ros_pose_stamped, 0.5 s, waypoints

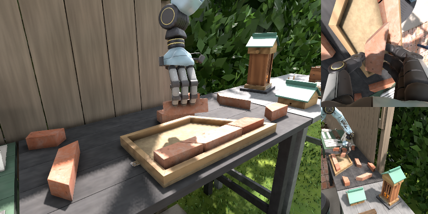R 497 -324 153, -9 27 -96, -30 91 29, 48, tips 0 -36 175, 30 35 178, 0 35 178, -30 35 178. Base. Camera 471 365 363, 13 -94 -33, -99 -13 -4
pose: {position: {x: 0.4970, y: -0.3241, z: 0.1533}, orientation: {x: 0.158, y: -0.977, z: -0.144, w: 0.022}}
gripper: {position: 0.0477}
thumb: {thumb_x: 0.0000, thumb_y: -0.0360, thumb_z: 0.1753}
index: {index_x: 0.0303, index_y: 0.0349, index_z: 0.1782}
middle: {middle_x: 0.0000, middle_y: 0.0349, middle_z: 0.1778}
ring: {ring_x: -0.0303, ring_y: 0.0350, ring_z: 0.1779}
base: {forward: 0.0000, left: 0.0000, turn_left: 0.000}

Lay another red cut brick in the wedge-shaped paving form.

pose: {position: {x: 0.4668, y: -0.2776, z: 0.1353}, orientation: {x: 0.348, y: -0.922, z: -0.160, w: 0.061}}
gripper: {position: 0.0331}
thumb: {thumb_x: 0.0000, thumb_y: -0.0049, thumb_z: 0.1643}
index: {index_x: 0.0303, index_y: 0.0165, index_z: 0.1737}
middle: {middle_x: 0.0000, middle_y: 0.0175, middle_z: 0.1736}
ring: {ring_x: -0.0303, ring_y: 0.0188, ring_z: 0.1743}
base: {forward: 0.0001, left: 0.0000, turn_left: 0.000}
